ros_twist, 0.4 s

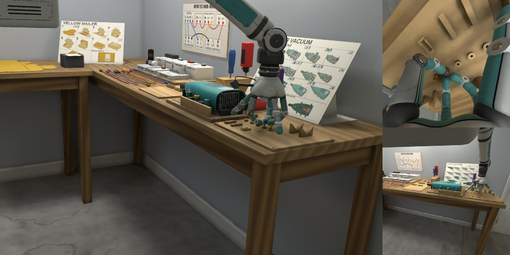R 729 -234 871, 0 0 -100, 100 0 0, 16, tips 0 -16 133, 113 -37 129, 9 13 133, -9 13 133, -113 -37 129. Base. Camera -25 -1149 1179, 46 84 -27, 88 -47 4

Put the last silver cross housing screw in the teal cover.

twist: {linear: {x: 0.000, y: 0.000, z: -0.011}, angular: {x: 0.00, y: 0.00, z: 0.00}}
gripper: {position: 0.016}
thumb: {thumb_x: 0.000, thumb_y: 0.000, thumb_z: 0.000}
index: {index_x: 0.000, index_y: 0.000, index_z: 0.000}
middle: {middle_x: 0.000, middle_y: 0.000, middle_z: 0.000}
ring: {ring_x: 0.000, ring_y: 0.000, ring_z: 0.000}
little: {little_x: 0.000, little_y: 0.000, little_z: 0.000}
cmd_vel: {linear: {x: 0.000, y: 0.000}, angular: {z: 0.000}}
